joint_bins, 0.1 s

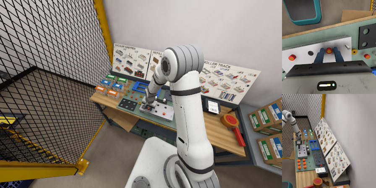R joints -44 38 120 1 21 44, 383 310 855, 0 0 -100, 2 100 0, 33. Torso joints 549. Base. Camera -9 184 1573, 55 28 -79, 46 -89 0

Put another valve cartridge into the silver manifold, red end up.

127 124 126 128 134 128 77 128 128 128 128
